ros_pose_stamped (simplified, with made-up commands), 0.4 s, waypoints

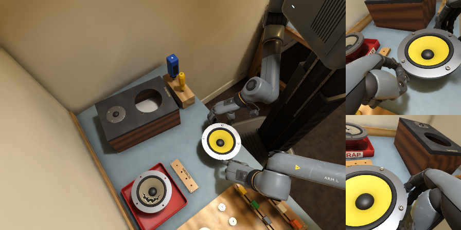R 358 56 95, 14 29 -95, 89 -46 -1, 40, tips 9 21 122, 27 83 125, 6 73 124, -15 72 121. L 359 246 99, -29 -24 -93, -86 49 14, 0, tips 35 -77 95, 29 -105 123, 6 -40 64, -13 -38 59. Base. Camera 583 409 928, -5 -48 -87, -97 25 -9
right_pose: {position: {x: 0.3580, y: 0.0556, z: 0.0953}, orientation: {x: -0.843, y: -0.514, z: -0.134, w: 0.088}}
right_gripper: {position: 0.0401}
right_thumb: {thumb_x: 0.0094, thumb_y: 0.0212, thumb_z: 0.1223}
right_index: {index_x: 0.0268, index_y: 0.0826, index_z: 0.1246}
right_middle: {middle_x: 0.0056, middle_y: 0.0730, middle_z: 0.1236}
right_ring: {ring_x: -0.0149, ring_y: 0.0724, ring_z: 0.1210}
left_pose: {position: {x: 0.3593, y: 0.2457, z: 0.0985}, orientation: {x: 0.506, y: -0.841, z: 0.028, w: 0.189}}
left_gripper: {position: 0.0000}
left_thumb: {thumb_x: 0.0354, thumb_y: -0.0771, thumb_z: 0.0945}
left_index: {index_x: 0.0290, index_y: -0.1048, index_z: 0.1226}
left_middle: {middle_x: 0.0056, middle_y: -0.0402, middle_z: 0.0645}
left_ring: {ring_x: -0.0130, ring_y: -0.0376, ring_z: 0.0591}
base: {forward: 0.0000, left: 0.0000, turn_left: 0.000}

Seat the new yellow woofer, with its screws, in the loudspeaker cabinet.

right_pose: {position: {x: 0.3596, y: 0.0645, z: 0.1010}, orientation: {x: -0.839, y: -0.519, z: -0.139, w: 0.092}}
right_gripper: {position: 0.0268}
right_thumb: {thumb_x: 0.0169, thumb_y: 0.0213, thumb_z: 0.1233}
right_index: {index_x: 0.0263, index_y: 0.0765, index_z: 0.1246}
right_middle: {middle_x: 0.0056, middle_y: 0.0745, middle_z: 0.1245}
right_ring: {ring_x: -0.0152, ring_y: 0.0723, ring_z: 0.1210}
left_pose: {position: {x: 0.3559, y: 0.2341, z: 0.1029}, orientation: {x: 0.486, y: -0.852, z: 0.035, w: 0.193}}
left_thumb: {thumb_x: 0.0354, thumb_y: -0.0776, thumb_z: 0.0942}
left_index: {index_x: 0.0301, index_y: -0.1178, index_z: 0.1170}
left_middle: {middle_x: 0.0056, middle_y: -0.0402, middle_z: 0.0644}
left_ring: {ring_x: -0.0128, ring_y: -0.0377, ring_z: 0.0590}
